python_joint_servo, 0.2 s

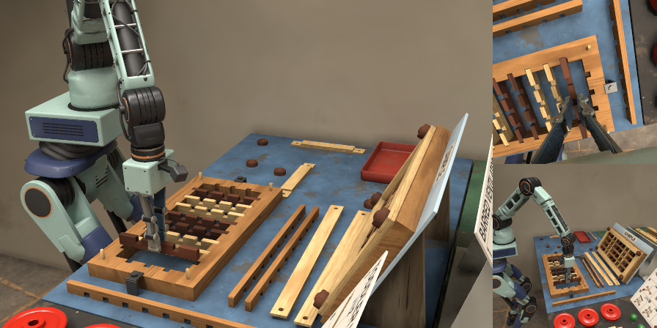R joints 48 43 0 102 0 36 -41, 365 -368 68, 0 0 -100, -11 -99 0, 11. Torso joints 356. Base. Camera 871 -1296 658, -29 88 -38, 95 30 -3
arm.servo_j([0.833, 0.742, 0.001, 1.781, -0.001, 0.624, -0.720])
arm.gripper.move(0.011)
torso.move(0.356)
base.move(0.000, 0.000, 0.000)

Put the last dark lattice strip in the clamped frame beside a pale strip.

arm.servo_j([0.833, 0.751, 0.001, 1.780, -0.001, 0.616, -0.721])
arm.gripper.move(0.000)
